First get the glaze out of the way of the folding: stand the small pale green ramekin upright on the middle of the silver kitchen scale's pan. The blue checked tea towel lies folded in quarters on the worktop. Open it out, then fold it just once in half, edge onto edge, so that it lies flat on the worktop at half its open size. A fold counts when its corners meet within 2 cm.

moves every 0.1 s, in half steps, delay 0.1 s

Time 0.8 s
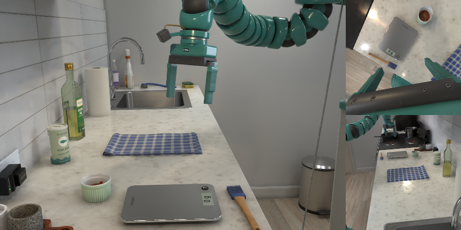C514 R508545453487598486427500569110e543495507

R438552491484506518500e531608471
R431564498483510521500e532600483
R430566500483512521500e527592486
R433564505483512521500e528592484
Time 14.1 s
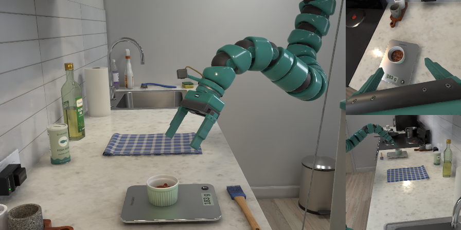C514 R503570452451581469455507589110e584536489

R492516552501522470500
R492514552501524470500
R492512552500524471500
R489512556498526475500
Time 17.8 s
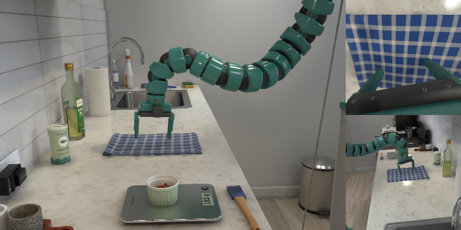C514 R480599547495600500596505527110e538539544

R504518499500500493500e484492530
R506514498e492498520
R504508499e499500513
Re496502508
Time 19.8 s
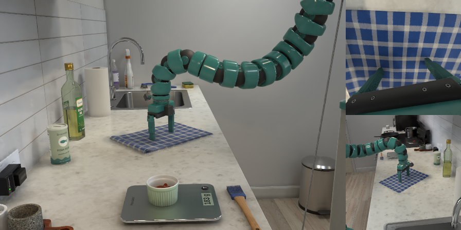C514 R489603571500600500551500586110e542540554

R531504549500460500500
R531504546502460499500
R533504548502460499500
R534504547500460500500
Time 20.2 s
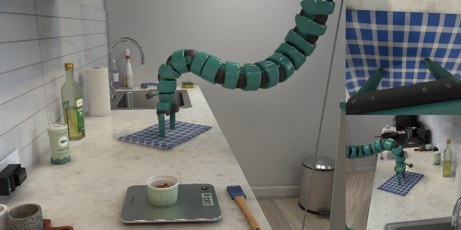C514 R495603581500600500525500597110e544542556

R535502548500460500500
R535502548500460500500
R535504548500460500500
R539504546502460499500
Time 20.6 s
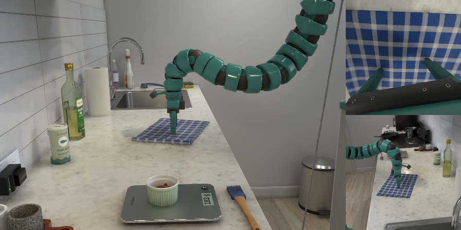C514 R501603590499600500497500600109e546544558

R539504546502460499500
R536504538500466500500e510506515
R527502530500474500500
R518502516
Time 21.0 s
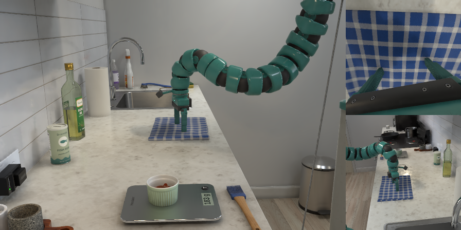C514 R507603597499600500474500596110e548545561

R510504508502494499500
hold
hold
R504494502
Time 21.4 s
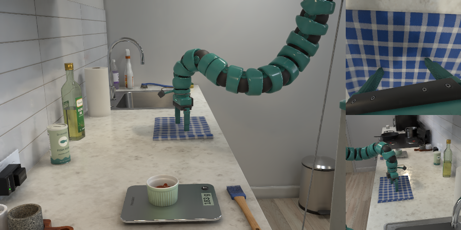C514 R508603598499600500471500596110e548545561

R504484507500502500490
R503474522500504500500
R502472542500508500471
R503478568500514500500
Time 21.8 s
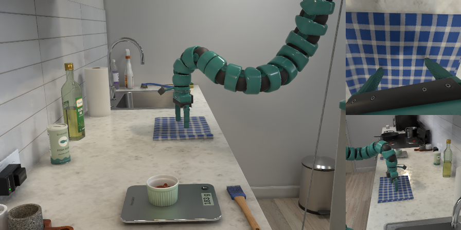C514 R508599603500600500474500597098e546542564

R503488590500520500464
R503492600500522500500
R501492598500522500485
R501490591501520502500
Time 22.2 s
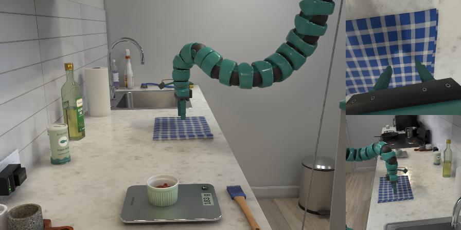C514 R508597622500600500489500599047e545540582

R503494575501516502495
R500494553501512502500
R502494535501508502500
R503496515500504500500
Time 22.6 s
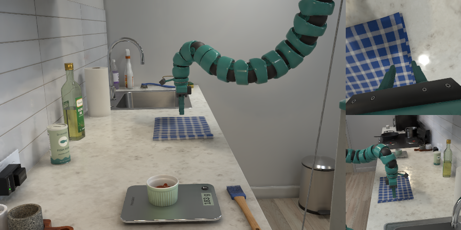C514 R508596634500600500498500600042e546539595

hold
hold
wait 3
R501500497
hold
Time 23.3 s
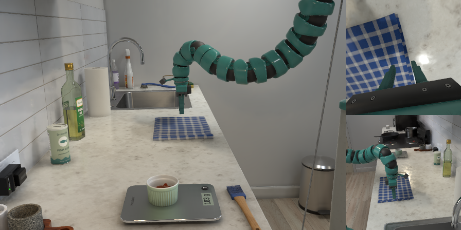C514 R508596635500600500499500600042e546539595

hold
hold
R496506498
R491514497501500502503
R491520497
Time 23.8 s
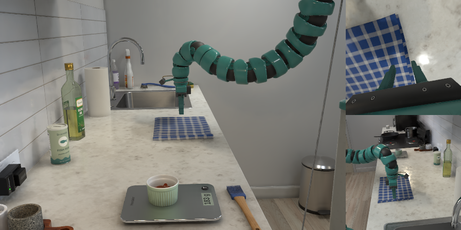C514 R507598634500600500499500600042e546540596

R493522497e503506512
R496522498e505506511
R499518498501500502503e504506507
hold
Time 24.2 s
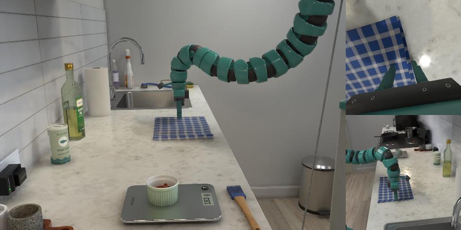C514 R505602634500600501499499600045e546541596

hold
R501502502500500500497
hold
hold
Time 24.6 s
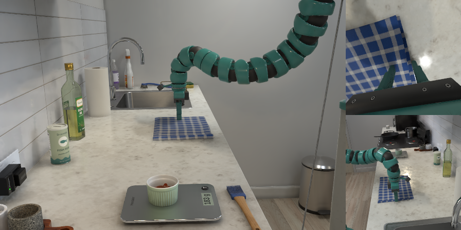C514 R505603634500600501499499600045e546541597

R503500501500500500508
hold
hold
R504500499503500501500
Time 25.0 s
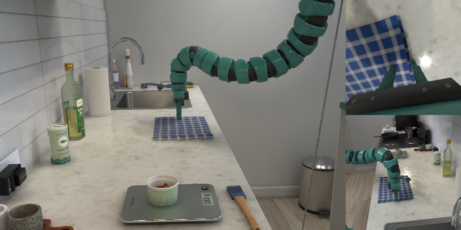C514 R505603634500600500499500600042e546541598

hold
hold
hold
R502502496500500500490
R503502493500500500490
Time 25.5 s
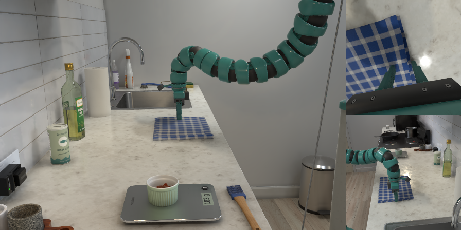C514 R505603634500600501499499600043e546541597

R503500491502500499490
R502500489502500499490
R502502489500500500490
R503502491500500500490
